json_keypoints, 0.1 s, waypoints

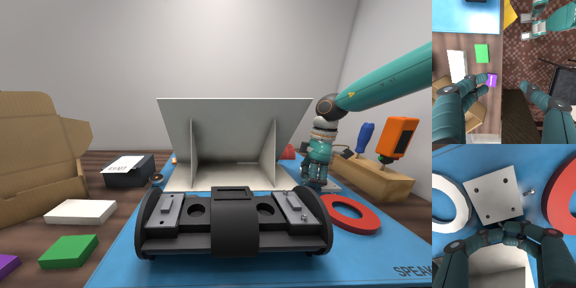R 545 -360 817, 2 8 -100, -93 37 2, 0, tips 0 -10 130, 12 8 131, -12 4 130. L 359 260 984, -1 0 -100, -99 15 1, 53, tips 0 36 146, 12 -35 146, -12 -34 147. Base. Head -9 19. Camera 200 -15 1084, 93 -15 -32, -16 -99 0
{"right": {"points": [542.9, -370.2, 936.8, 554.1, -364.2, 817.0, 535.5, -356.8, 817.3], "thumb": [0.0, -9.7, 129.8], "index": [11.5, 8.0, 131.0], "middle": [-11.5, 3.7, 129.6]}, "left": {"points": [359.8, 259.6, 1104.3, 323.1, 265.5, 984.5, 395.2, 254.2, 984.2], "thumb": [0.0, 35.6, 145.5], "index": [11.5, -34.6, 146.3], "middle": [-11.5, -34.4, 146.8]}, "base": [0.0, 0.0, 0.000], "head": [-0.164, 0.329]}

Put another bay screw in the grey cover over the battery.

{"right": {"points": [542.0, -369.9, 941.2, 554.1, -364.1, 821.5, 535.5, -356.8, 821.7], "thumb": [0.0, -7.4, 128.5], "index": [11.5, 5.3, 129.9], "middle": [-11.5, 3.5, 129.4]}, "left": {"points": [360.7, 258.8, 1104.0, 323.4, 264.6, 984.4, 395.9, 254.0, 983.7], "thumb": [0.0, 35.3, 145.6], "index": [11.5, -34.0, 146.4], "middle": [-11.5, -34.3, 146.8]}, "base": [0.0, 0.2, 0.000]}
